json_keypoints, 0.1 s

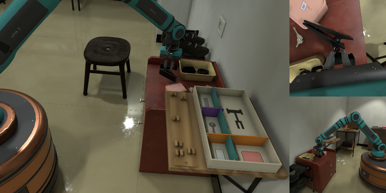R 842 452 528, 0 0 -100, -99 11 0, 22. Base. Camera 691 -646 1209, 3 78 -63, 100 3 8
{"arm": {"points": [841.5, 452.0, 648.0, 862.4, 450.1, 528.1, 820.9, 454.9, 528.0]}, "base": [0.0, 0.0, 0.000]}

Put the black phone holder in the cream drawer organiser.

{"arm": {"points": [856.0, 423.0, 719.4, 865.9, 422.2, 599.4, 846.0, 424.3, 599.4]}, "base": [0.0, -0.2, 0.000]}
